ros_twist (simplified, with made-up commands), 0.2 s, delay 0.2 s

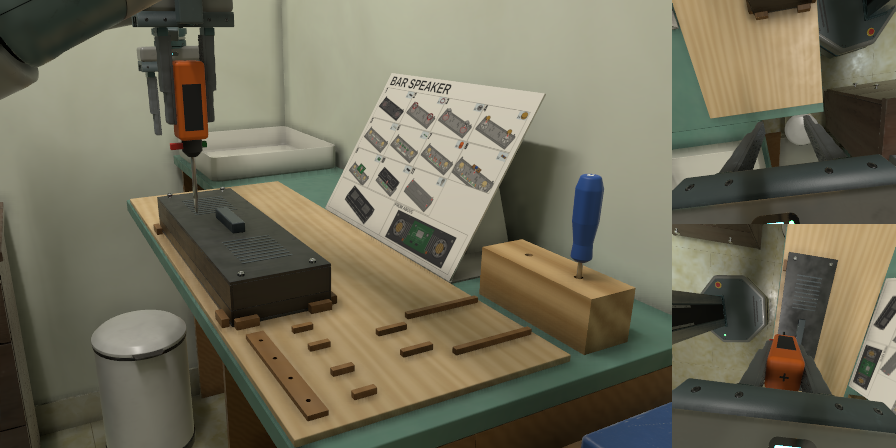R 435 -18 1040, -1 0 -100, 99 -14 -1, 42. L 575 412 951, 0 0 -100, -99 14 0, 70. Base. Camera 97 -878 1167, 54 78 -31, 82 -57 -1

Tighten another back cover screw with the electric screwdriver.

right_twist: {linear: {x: 0.035, y: 0.230, z: -0.004}, angular: {x: 0.00, y: 0.00, z: 0.00}}
right_gripper: {position: 0.025}
left_twist: {linear: {x: 0.000, y: 0.000, z: 0.000}, angular: {x: 0.00, y: 0.00, z: 0.00}}
left_gripper: {position: 0.070}
cmd_vel: {linear: {x: 0.000, y: 0.000}, angular: {z: 0.00}}
